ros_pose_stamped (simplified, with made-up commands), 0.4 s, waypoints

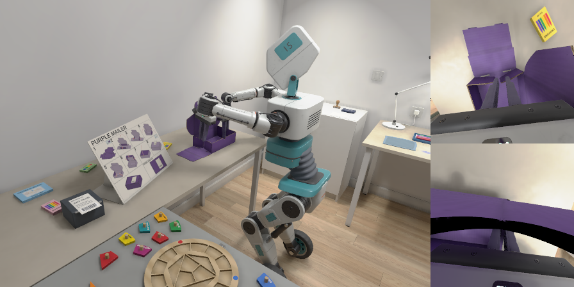R 509 -47 28, 0 -1 -100, -4 -100 1, 9. L 521 174 74, 15 -2 -99, 99 -8 15, 19. Base. Camera -493 1387 734, 55 -73 -40, -79 -62 4
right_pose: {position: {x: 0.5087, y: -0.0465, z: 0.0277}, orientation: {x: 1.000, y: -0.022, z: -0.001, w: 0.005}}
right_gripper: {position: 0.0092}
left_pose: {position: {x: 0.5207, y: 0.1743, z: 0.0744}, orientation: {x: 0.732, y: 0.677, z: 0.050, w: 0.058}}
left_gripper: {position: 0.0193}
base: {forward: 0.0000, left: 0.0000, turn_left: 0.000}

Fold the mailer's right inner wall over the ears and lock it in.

right_pose: {position: {x: 0.5099, y: -0.0450, z: 0.0287}, orientation: {x: 1.000, y: -0.027, z: 0.001, w: 0.001}}
right_gripper: {position: 0.0047}
left_pose: {position: {x: 0.5178, y: 0.1718, z: 0.0915}, orientation: {x: 0.770, y: 0.633, z: 0.062, w: 0.057}}
left_gripper: {position: 0.0003}
base: {forward: 0.0000, left: 0.0001, turn_left: 0.000}
